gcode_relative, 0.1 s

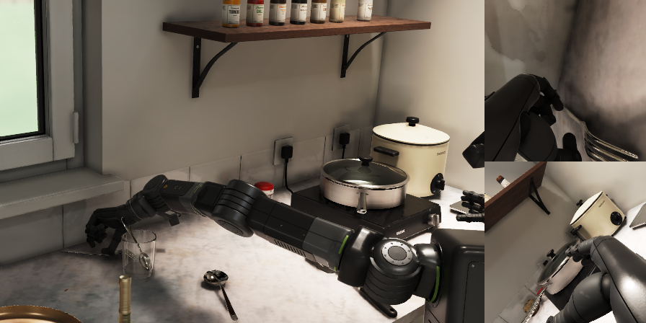R 460 -28 173, 37 93 3, 91 -37 18, 96, tips 15 -12 123, 21 106 124, 4 106 125, -13 107 122, -28 104 102. L 424 862 14, -48 46 -74, -69 -72 0, 20, tips 17 -22 107, 17 -72 107, 6 -44 74, -10 -40 66, -21 -39 60. Camera -1113 520 740, 96 0 -29, 2 -100 6

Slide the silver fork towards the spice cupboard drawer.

T2 G91 G1 X0.1 Y-0.2 Z-4.0
